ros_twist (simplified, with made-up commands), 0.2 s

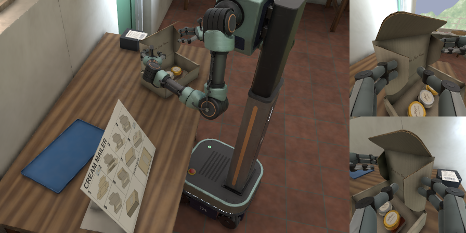R 410 -100 981, 76 60 -23, 62 -79 -2, 41, tips 0 -27 146, 12 35 147, -12 28 147. L 445 101 981, 52 -82 -23, -84 -54 2, 38, tips 0 27 146, 12 -29 147, -12 -28 147. Base. Camera -346 1292 1944, 34 -63 -70, -85 -52 5

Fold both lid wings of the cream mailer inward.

right_twist: {linear: {x: 0.012, y: 0.003, z: -0.002}, angular: {x: 0.00, y: 0.00, z: 0.10}}
right_gripper: {position: 0.034}
right_thumb: {thumb_x: 0.000, thumb_y: 0.000, thumb_z: 0.000}
right_index: {index_x: 0.000, index_y: -0.015, index_z: 0.000}
right_middle: {middle_x: 0.000, middle_y: 0.000, middle_z: 0.000}
left_twist: {linear: {x: 0.001, y: -0.008, z: -0.002}, angular: {x: 0.00, y: 0.00, z: -0.09}}
left_gripper: {position: 0.034}
left_thumb: {thumb_x: 0.000, thumb_y: 0.000, thumb_z: 0.000}
left_index: {index_x: 0.000, index_y: 0.005, index_z: 0.001}
left_middle: {middle_x: 0.000, middle_y: 0.000, middle_z: 0.000}
cmd_vel: {linear: {x: 0.000, y: 0.000}, angular: {z: 0.00}}
